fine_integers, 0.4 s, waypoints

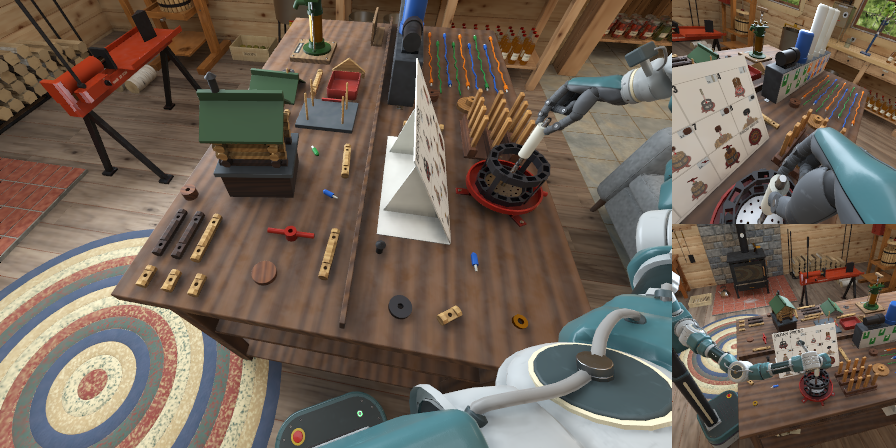R 510 -639 244, 10 36 -93, 98 -20 3, 9, tips 15 29 124, 16 63 125, 6 45 63, -10 43 56, -22 42 51. Base. Camera 122 -28 631, 56 -17 -82, -29 -96 0
50958,-63885,24450,-22269,-18310,-4583,937,1499,2926,12403,1581,6253,12534,638,4473,6278,-1025,4298,5616,-2203,4164,5068,0,0,0

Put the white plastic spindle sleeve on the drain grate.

51020,-63910,17012,-22264,-18251,-4533,0,1643,4672,11842,1787,4633,12029,634,4475,6270,-1037,4321,5610,-2168,4163,5058,13,-15,4
